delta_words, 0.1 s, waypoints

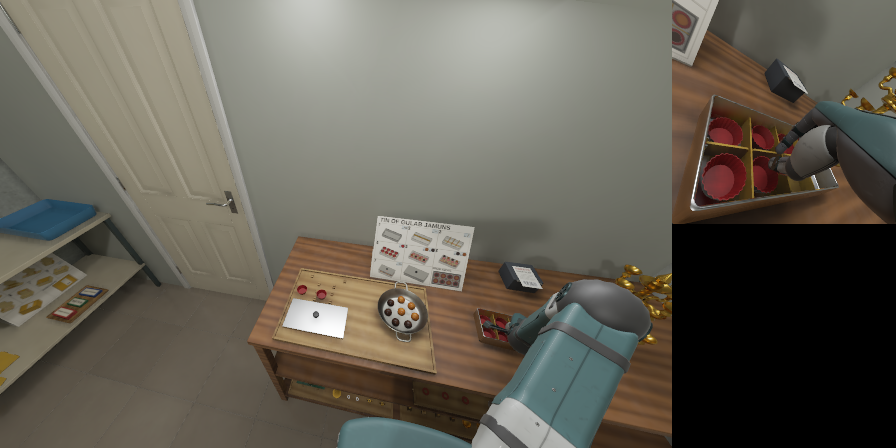R 649 841 407, 17 97 15, 74 -22 64, 0, tips 15 35 124, 16 58 125, 6 43 73. Base. Camera 890, 0 63 78, 100 0 0

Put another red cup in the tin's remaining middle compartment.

R left 8 up 31 away 2 cw 1 close 1t500501500i499500500m500501501 B500500500
